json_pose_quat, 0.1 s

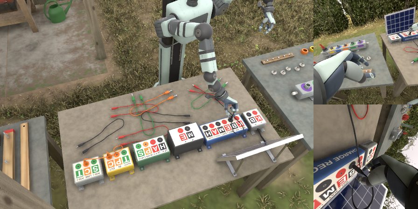R 662 -142 101, 73 -31 -61, 21 95 -22, 10, tips 12 24 104, 13 55 105, 5 37 60, -9 34 55. L 346 376 251, 6 -54 -84, -99 -12 0, 14, tips 13 -20 104, 13 -58 105, 6 -37 62, -9 -34 55. Base. Camera 1060 -895 1238, -49 31 -81, 54 84 0
{"right": {"position": [0.662, -0.142, 0.101], "rotation": [0.417, 0.051, 0.895, -0.147], "gripper": 0.010, "thumb": [0.012, 0.024, 0.104], "index": [0.013, 0.055, 0.105], "middle": [0.005, 0.037, 0.060], "ring": [-0.009, 0.034, 0.055]}, "left": {"position": [0.346, 0.376, 0.251], "rotation": [0.189, 0.719, -0.634, 0.211], "gripper": 0.014, "thumb": [0.013, -0.020, 0.104], "index": [0.013, -0.058, 0.105], "middle": [0.006, -0.037, 0.062], "ring": [-0.009, -0.034, 0.055]}, "base": [0.000, 0.000, 0.000]}

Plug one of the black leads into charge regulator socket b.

{"right": {"position": [0.663, -0.142, 0.100], "rotation": [0.420, 0.051, 0.894, -0.149], "gripper": 0.009, "index": [0.012, 0.055, 0.105], "middle": [0.005, 0.037, 0.061]}, "left": {"thumb": [0.013, -0.021, 0.104], "middle": [0.005, -0.037, 0.062]}}
